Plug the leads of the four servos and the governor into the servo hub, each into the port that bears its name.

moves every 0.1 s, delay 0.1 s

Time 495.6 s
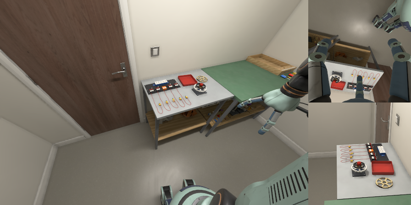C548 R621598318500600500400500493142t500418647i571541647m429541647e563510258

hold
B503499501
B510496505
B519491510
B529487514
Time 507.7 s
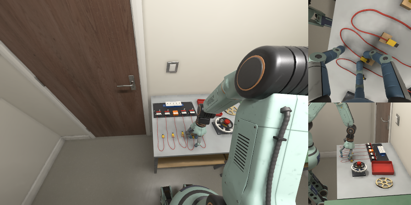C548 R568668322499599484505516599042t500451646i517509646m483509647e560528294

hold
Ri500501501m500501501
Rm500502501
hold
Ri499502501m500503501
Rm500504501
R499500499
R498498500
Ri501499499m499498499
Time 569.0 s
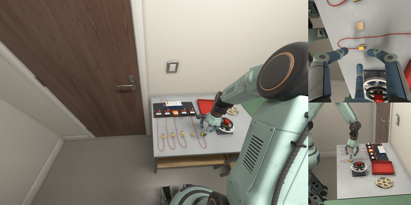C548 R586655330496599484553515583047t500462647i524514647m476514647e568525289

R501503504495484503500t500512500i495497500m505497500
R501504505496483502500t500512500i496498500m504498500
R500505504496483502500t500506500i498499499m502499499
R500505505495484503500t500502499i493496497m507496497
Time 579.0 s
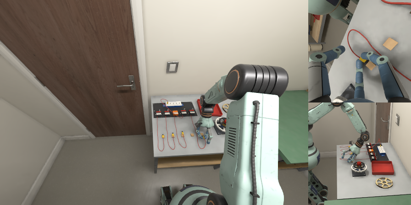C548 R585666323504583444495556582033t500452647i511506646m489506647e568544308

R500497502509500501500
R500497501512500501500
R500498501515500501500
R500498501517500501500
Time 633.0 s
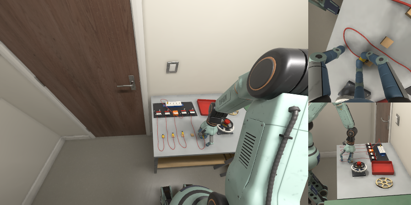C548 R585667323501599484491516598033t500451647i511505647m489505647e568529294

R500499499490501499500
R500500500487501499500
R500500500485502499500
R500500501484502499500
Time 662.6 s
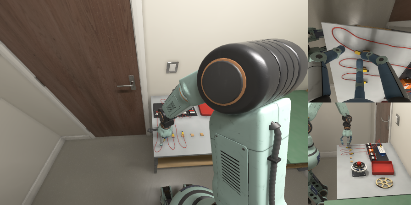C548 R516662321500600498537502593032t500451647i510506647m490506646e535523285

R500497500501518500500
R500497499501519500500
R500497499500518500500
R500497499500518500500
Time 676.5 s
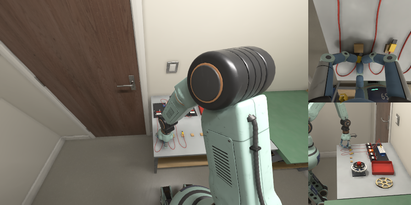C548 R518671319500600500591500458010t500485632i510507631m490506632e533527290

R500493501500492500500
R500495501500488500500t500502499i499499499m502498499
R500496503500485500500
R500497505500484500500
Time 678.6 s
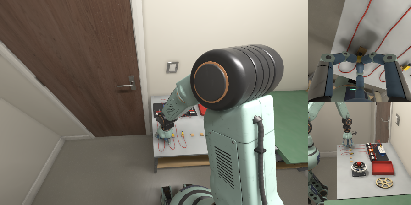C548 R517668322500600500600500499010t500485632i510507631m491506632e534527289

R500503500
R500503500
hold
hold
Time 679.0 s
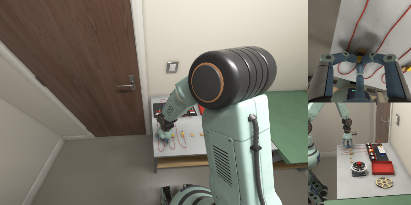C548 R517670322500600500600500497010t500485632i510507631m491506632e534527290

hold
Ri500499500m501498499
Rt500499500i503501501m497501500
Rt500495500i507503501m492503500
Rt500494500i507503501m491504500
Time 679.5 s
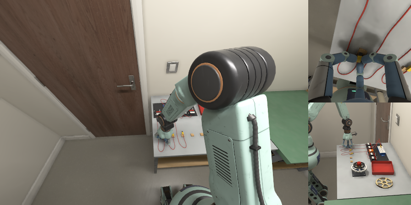C548 R517670322500600500600500497012t500484632i512507632m490507632e534528290

Rt500495501
Rt500498501m496502501
hold
hold
Ri501500500
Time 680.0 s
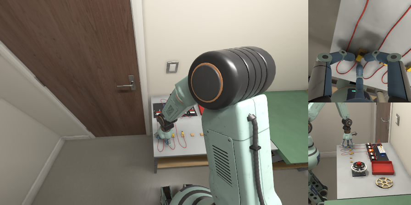C548 R517670322500600500600500497026t500479633i518510632m482511633e534528290

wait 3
R500496500
R500488500
R500482499
R500481499
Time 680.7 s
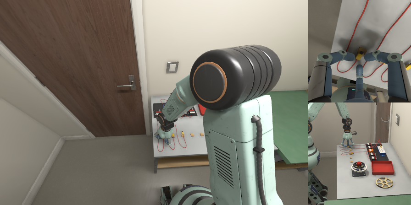C548 R517668322500600500600500497026t500479633i518510632m482511633e534526289

R500482500
R500481500
R500485500
hold
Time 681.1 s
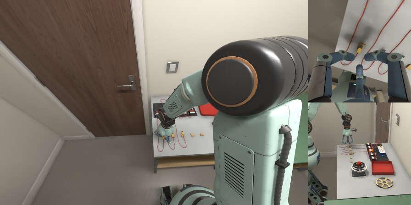C548 R517659322500600500600500497026t500479633i518510632m482511633e537521282

hold
hold
hold
R500500500t500498502i502502502m498501502
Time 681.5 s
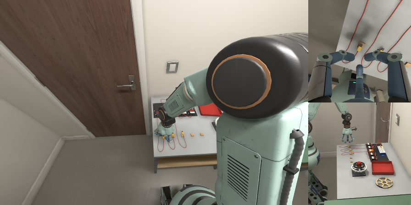C548 R517658322500600500600500497026t500479633i518510632m482511633e537520281

Rt500485511i513508511m487508511
Rt500465515i532519516m468519516
Rt500448511i545526512m455526512
Rt500457503i540523503m460523503
Rt500473498
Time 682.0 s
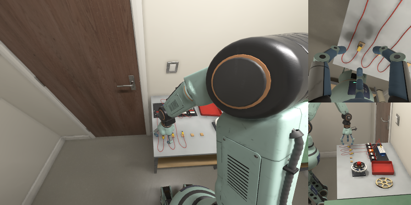C548 R517658322500600500600500497093t500445649i547527649m453527649e537520281

hold
hold
hold
R500499500500497500500t500512500i490494500m510494500
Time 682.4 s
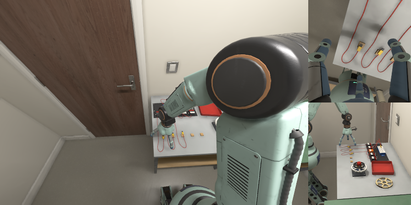C548 R517658322500600500600500497142t500418647i571541647m429541647e537520281

R500498500500493500500t500513500
R500498500500491500500t500511499i491495499m509495499
R500498500500490500500t500507499i491495499m508495499
R500498500500489500500t500505500i490495500m509495500
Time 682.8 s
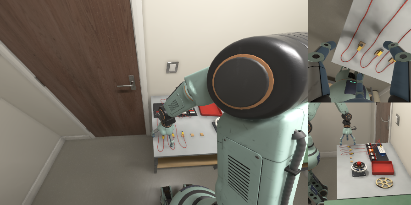C548 R517657322500600500600500506124t500431647i561535647m439535647e538520281

R500498500500489500500t500505500i490494500m510494500
R500498500500489500500t500506500i489494500m510494500
R500498501500489500500t500507500i490494500m510494500
R500498501500489500500t500508500i490494500m510494500
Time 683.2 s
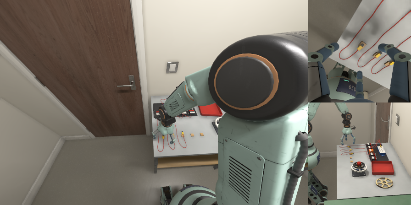C548 R517656322500600500597500522102t500438647i549528647m450529647e538520280

R500498500500489500500t500508500i490494500m510494500
R500498500499489500500t500508500i490494500m510494500
R500498500498489501500t500508500i490494500m510494500
R500498500497490502500t500509500i490494500m511494500
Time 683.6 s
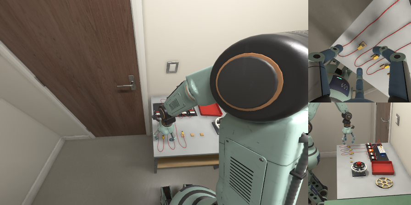C548 R517655322500600500592500539077t500448647i537522647m462522647e538519280

R500498501497490502500t500512500i489494500m511494500
R500499501497489502500t500512500i489494500m511494500
R500499501497489502500t500512500i489494500m511494500
R500499501498490501500t500512500i491494500m510494500
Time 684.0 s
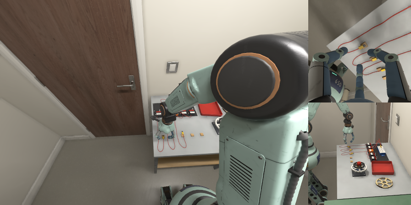C548 R517654323497600495584505553049t500461647i525515647m475515647e539520280

R500500501498490501500t500512500i495497500m505497500
R501500501497490502500t500512500i497498500m504498500
R501500501497489502500t500502500i497498499m504498499
R500500501498489502500t500504498i491495496m509495496
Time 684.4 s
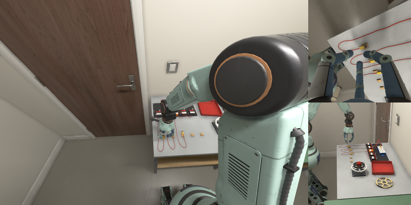C548 R517654323496599491575509566026t500476647i517510647m483510647e539521282

R500500501498489501500t500502499i498499499m502499499
R500501502497490501500t500508498i494497497m506496497
R500501503497490502500t500511497i491495495m509494495
R501501503497489502500t500502501i504502502m496502502
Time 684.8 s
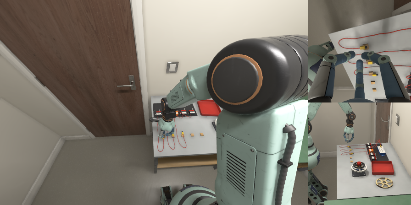C548 R518654323496599486563513577015t500480645i512507645m489507645e539522284

R501501502497489501500t500499500i502501501m498502501
R500502502498490501500t500496503i508505504m492505504
R500502502498490502500
R501502503498489502500t500499501
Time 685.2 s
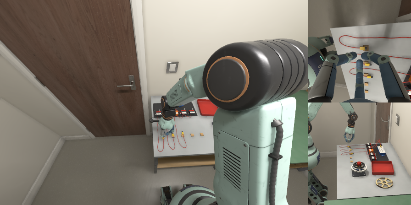C548 R518655324496598482549518585014t500483645i512507645m488507645e539524286

R501502503497489502500
R500503503497490502500
R500503503498490501500
R501503503498489501500
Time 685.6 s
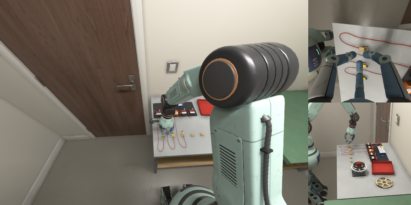C548 R518656325496597477534523591020t500482646i515509647m485509647e538526289

R501503503497489502500
R501504503496490502500
R500504504495491502500
R500504504494491502500
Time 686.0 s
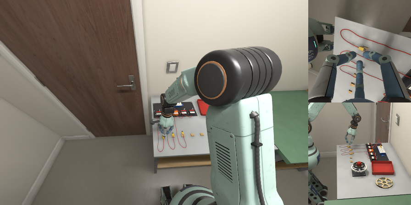C548 R518657326498596472518528594020t500482646i515509647m485509647e537529293

R501504504494491501500
R501504504494491501500
R501504504494491502500
R501503503495493502500
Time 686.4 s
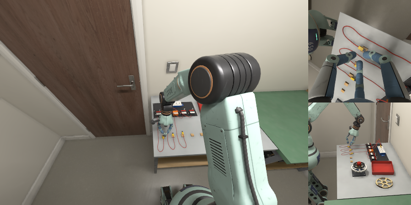C548 R519659328501593463504537593020t500482646i515509647m485509647e536533298

R500502502497495501500
R500502501498497500500
R500501501499498500500
hold
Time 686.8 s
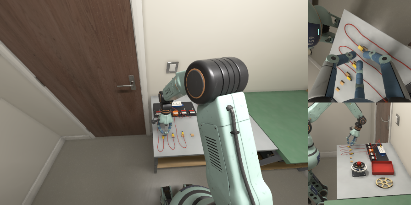C548 R519660329502591458496542591020t500482646i515509647m485509647e535537301

hold
hold
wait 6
R498502500t500505500i496497500m505497500
R496504499
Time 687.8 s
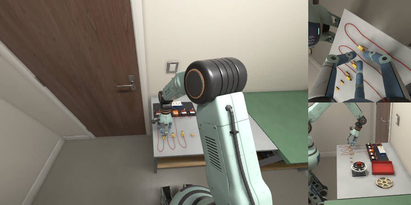C548 R519660329503591458495542591020t500482646i515509647m485509647e535537301

R496505499t500505500i495497500m505497500
R496505499t500504500i495498500m504498500
R495505499t500506497i491495495m509495495
R495505499t500502500i498499500m501499500
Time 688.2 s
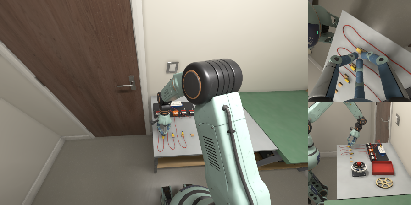C548 R517662329503591458495542591007t500489646i510506647m491505647e534538302

R497505498t500505498i492495496m508495496
R500506498t500498501i502501501m499501501
R501506498t500499501m498501501
R500505498i502502501
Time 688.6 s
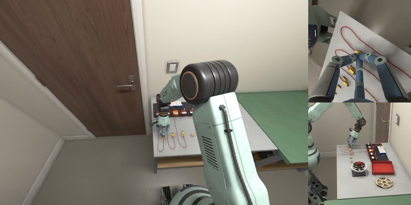C548 R516665328503591458495542591002t500490646i508504646m493504646e533539303

R499503497
R499501496
R499500495
R499500494
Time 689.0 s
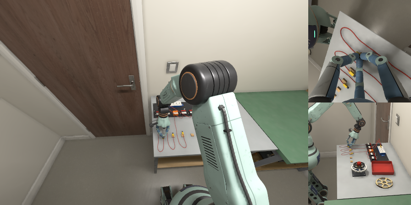C548 R516666326503591458495542591004t500490647i509505646m491505647e533540303

hold
hold
hold
Rt500487499i508504500m492505500
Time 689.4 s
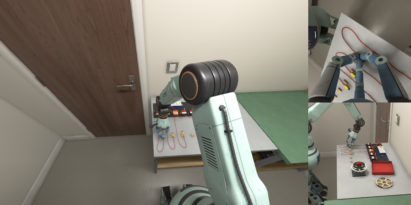C548 R516666325503591458495542591004t500490647i509505646m491505647e532539302

hold
Rt500485500
Rt500480501
Rt500479501
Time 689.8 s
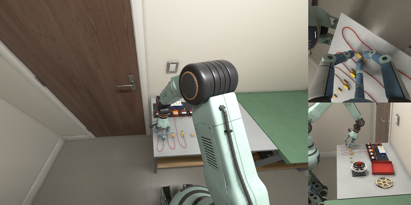C548 R516666325503591458495542591025t500475646i516509646m484509646e532539303

Rt500480500m498501500
Rm498502500
hold
Rm499501501
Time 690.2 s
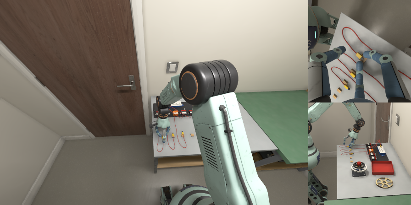C548 R516666325503591458495542591042t500452647i517509646m483510646e532539303

Rm500500501
hold
Rm501500501
R500500499m501500501
R500500496505501500500
R500501493510503500500
R500501491512504500500m499501500
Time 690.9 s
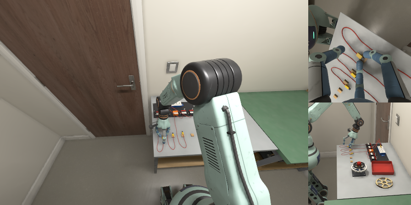C548 R516666324502593463496537593041t500451647i517509646m485509647e533537301

R500501491512504500500m497502500
R500501492512504501500m495503500
R501501493511504501500m494503500
R501502494507502500500m496501500
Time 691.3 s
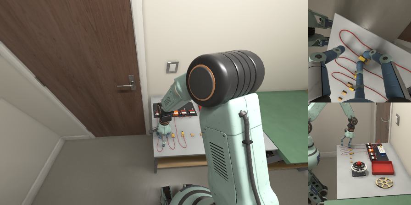C548 R516666321500598480502520598043t500451647i517509646m483511647e534530294

R500503496m501499500
R500503498m503498500
R500502500
hold
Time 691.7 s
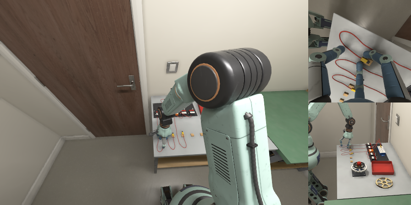C548 R516667320500599484503516599043t500451647i517509646m482510647e534529292

hold
hold
Ri493497500m507496500
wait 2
Ri497498500
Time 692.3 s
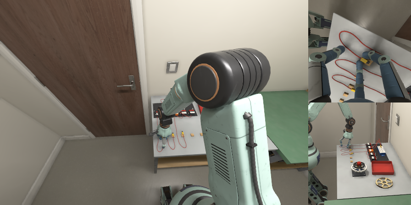C548 R516667320500599484503516599036t500451647i513508647m487507647e534529292

Ri496497499m505498499
Ri494497498m507498498
Ri492497497m509498497
Ri491498497m510498496
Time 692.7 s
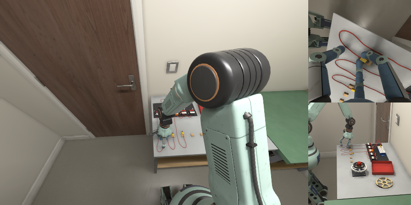C548 R516667320500599484503516599034t500451647i512505647m488506648e534529292

Ri489499496m510499495
Ri488500495m511499495
hold
hold
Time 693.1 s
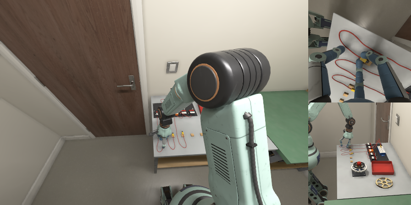C548 R516667320500599484503516599033t500451647i511505648m489505647e534529292

R500500499499500500500
R500499498497500500500
R501499497494498500500
R501499495490496500500
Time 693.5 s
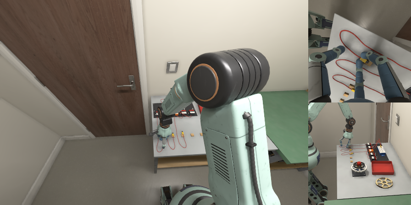C548 R516667320500598482503518598033t500451647i511505647m489505647e534529292

R501500496487496500500
R501500499485496500500
R501500501484497500500
R500500502484497499500
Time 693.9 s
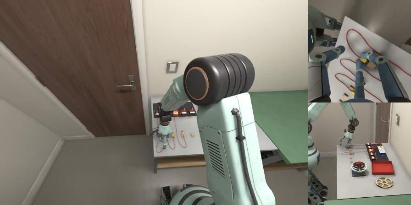C548 R516667318501593464497536593033t500451647i511505647m489505647e533534298

R500501503486498499500
R500501504488500500500
R500499504493500500500
R500498504
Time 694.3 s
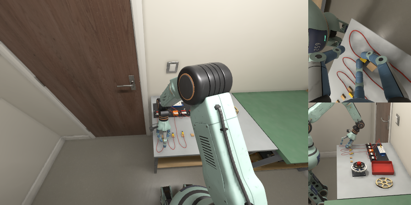C548 R517667318503584445495555584033t500451647i511505647m489505647e532542305

R499497503504500500500
R499496502509500500500
R500496502512500501500
R500497502515500501500
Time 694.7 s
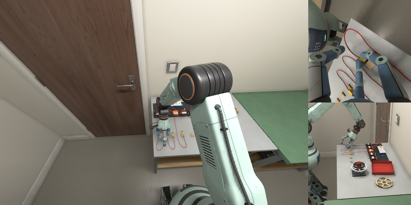C548 R516665320504586449495551586033t500451647i511505647m489505647e532541304

R500498502517500501500
R500499501517500501500
R500500501517500501500
R500501501517500500500
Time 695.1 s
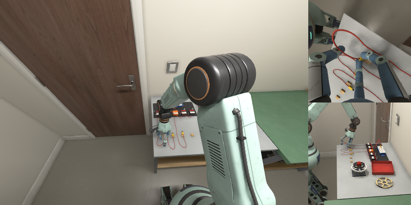C548 R516665321502596471494529595033t500451647i511505647m489505647e534532295

R501501501518500500500
R500501500517500501500
R500501499510500501500
R500500500
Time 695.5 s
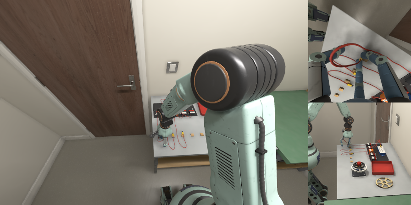C548 R516665322501600497494503600033t500451647i511505647m489505647e534525288

R500500501501500500500
hold
hold
Rt500502500i499501499m501501499
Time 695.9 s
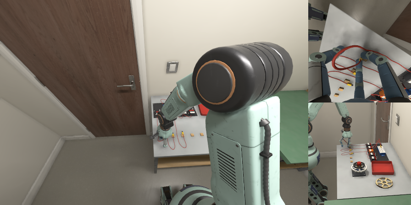C548 R516666322500600500494500600033t500451647i511505647m489505647e534525287

Rt500520501m502502499
Rt500512504i497502498m503503498
Rt500513503i495502497m505503498
Rt500515501i493501497m507502498
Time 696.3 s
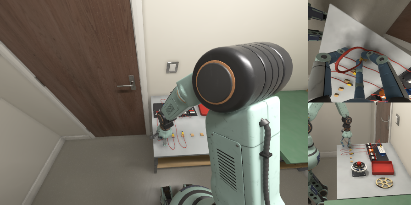C548 R516666322500600500494500600026t500465648i512506647m488506647e534525287

Rt500519498i492499497m508501498
Rt500520497i491497498m509499498
Rt500516496i490496497m510496497
hold
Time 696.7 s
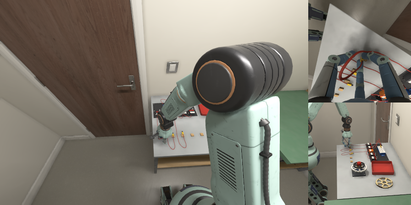C548 R516666322500600500494500600013t500483648i511507647m489508647e534525287

hold
hold
R499500504t500496501i499501499m501500499
R498500508t500491501i502503499m497503498
